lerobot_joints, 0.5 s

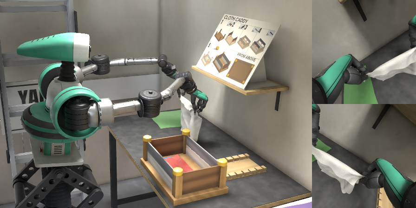R joints 96 -1 -80 44 -121 66 -130, 699 53 997, -1 12 -99, 100 0 -1, 0, tips 16 40 125, 25 49 125, 6 49 125, -10 43 56, -22 42 51. L joints 106 39 -95 65 82 -59 30, 702 241 1020, -1 -7 -100, -100 0 1, 0, tips 13 -40 125, 24 -49 125, 7 -51 127, -10 -43 56, -22 -42 51. Torso joints 242. Base. Camera -191 -1497 1660, 37 87 -34, 92 -39 2
{"right_j1.pos": 96.1, "right_j2.pos": -0.6, "right_j3.pos": -79.8, "right_j4.pos": 43.6, "right_j5.pos": -120.6, "right_j6.pos": 66.0, "right_j7.pos": -130.3, "right_grip.pos": 0, "right_thumb_x.pos": 16.0, "right_thumb_y.pos": 40.2, "right_thumb_z.pos": 125.1, "right_index_x.pos": 25.3, "right_index_y.pos": 48.8, "right_index_z.pos": 125.3, "right_middle_x.pos": 6.0, "right_middle_y.pos": 49.4, "right_middle_z.pos": 125.4, "right_ring_x.pos": -10.4, "right_ring_y.pos": 42.6, "right_ring_z.pos": 55.9, "right_little_x.pos": -22.0, "right_little_y.pos": 41.9, "right_little_z.pos": 51.0, "left_j1.pos": 105.6, "left_j2.pos": 39.2, "left_j3.pos": -94.7, "left_j4.pos": 64.6, "left_j5.pos": 81.6, "left_j6.pos": -59.0, "left_j7.pos": 30.4, "left_grip.pos": 0, "left_thumb_x.pos": 13.3, "left_thumb_y.pos": -40.2, "left_thumb_z.pos": 125.0, "left_index_x.pos": 23.7, "left_index_y.pos": -48.8, "left_index_z.pos": 125.3, "left_middle_x.pos": 6.8, "left_middle_y.pos": -51.1, "left_middle_z.pos": 126.6, "left_ring_x.pos": -10.4, "left_ring_y.pos": -42.7, "left_ring_z.pos": 55.9, "left_little_x.pos": -21.9, "left_little_y.pos": -41.6, "left_little_z.pos": 50.9, "t1.pos": 242.3, "forward.pos": 0.0, "left.pos": 0.0, "turn_left.pos": 0.0}

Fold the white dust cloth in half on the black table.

{"right_j1.pos": 95.8, "right_j2.pos": -1.8, "right_j3.pos": -80.0, "right_j4.pos": 41.1, "right_j5.pos": -120.8, "right_j6.pos": 64.6, "right_j7.pos": -131.2, "right_grip.pos": 0, "right_thumb_x.pos": 21.2, "right_thumb_y.pos": 81.3, "right_thumb_z.pos": 101.1, "right_index_x.pos": 16.3, "right_index_y.pos": 28.4, "right_index_z.pos": 114.8, "right_middle_x.pos": 3.8, "right_middle_y.pos": 29.3, "right_middle_z.pos": 112.5, "right_ring_x.pos": -10.5, "right_ring_y.pos": 42.2, "right_ring_z.pos": 56.1, "right_little_x.pos": -21.4, "right_little_y.pos": 41.3, "right_little_z.pos": 51.2, "left_j1.pos": 105.0, "left_j2.pos": 38.5, "left_j3.pos": -94.6, "left_j4.pos": 63.3, "left_j5.pos": 81.5, "left_j6.pos": -58.3, "left_j7.pos": 29.9, "left_grip.pos": 0, "left_thumb_x.pos": 20.4, "left_thumb_y.pos": -83.0, "left_thumb_z.pos": 100.0, "left_index_x.pos": 17.3, "left_index_y.pos": -28.8, "left_index_z.pos": 114.9, "left_middle_x.pos": 3.4, "left_middle_y.pos": -29.2, "left_middle_z.pos": 112.3, "left_ring_x.pos": -10.6, "left_ring_y.pos": -42.9, "left_ring_z.pos": 55.8, "left_little_x.pos": -21.4, "left_little_y.pos": -41.6, "left_little_z.pos": 50.8, "t1.pos": 242.4, "forward.pos": 0.0, "left.pos": -0.1, "turn_left.pos": 0.0}
